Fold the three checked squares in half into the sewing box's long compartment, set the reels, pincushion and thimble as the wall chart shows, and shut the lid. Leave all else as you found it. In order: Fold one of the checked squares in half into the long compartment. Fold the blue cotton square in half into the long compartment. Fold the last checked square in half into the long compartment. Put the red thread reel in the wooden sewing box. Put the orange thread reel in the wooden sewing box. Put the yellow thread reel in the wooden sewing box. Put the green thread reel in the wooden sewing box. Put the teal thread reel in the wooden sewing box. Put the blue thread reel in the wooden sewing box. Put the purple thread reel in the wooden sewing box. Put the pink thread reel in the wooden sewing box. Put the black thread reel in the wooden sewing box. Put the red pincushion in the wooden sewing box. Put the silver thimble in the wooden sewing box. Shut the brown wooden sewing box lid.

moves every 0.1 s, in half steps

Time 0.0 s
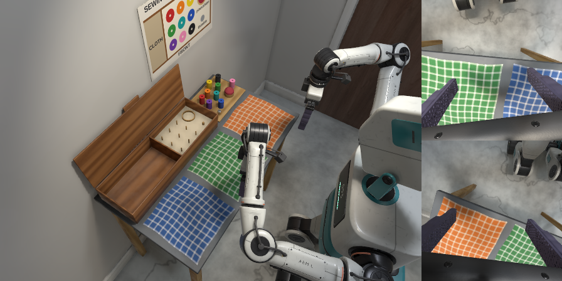C555 R594724441500600500465500406128e664672465 L536740379500600500466500406128e533702310

hold
B504500500
B515500500
B529500500
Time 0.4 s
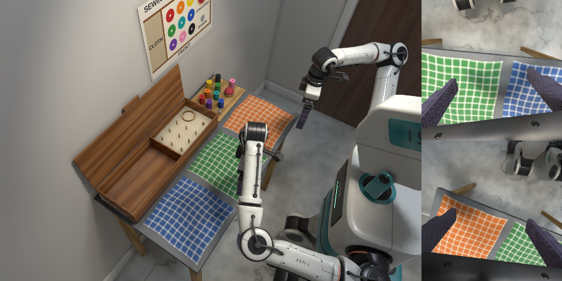C555 R592724442500600500465500406128e662672466 L534739380499600500466500406128e531702311

B542500500
B551500500
B557500500
B558500500
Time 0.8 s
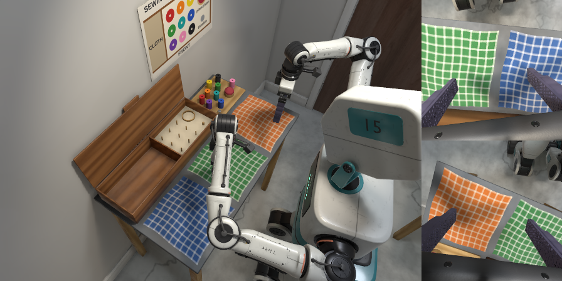C555 R568724450500600500465500406128e641672473 L510740389500600500466500406128e510702319

B555500500
B549500500
B539500500
B527500500
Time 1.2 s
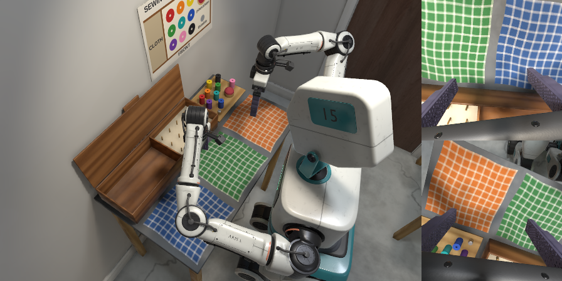C555 R549725457500600500465500406128e620672481 L490740396500600500466500406128e489702326

B513500500
hold
hold
hold
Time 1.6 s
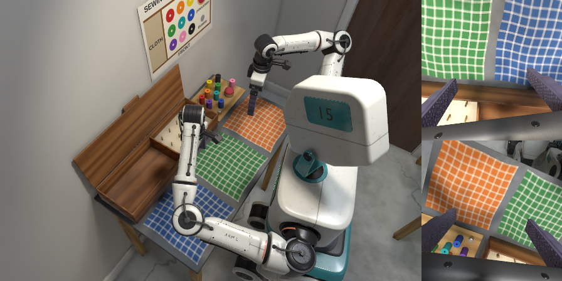C555 R548724458500600500465500406128e617672482 L489740396500600500466500406128e486702328

hold
hold
hold
L502502501500504500460
L503504499500508500460e500490493
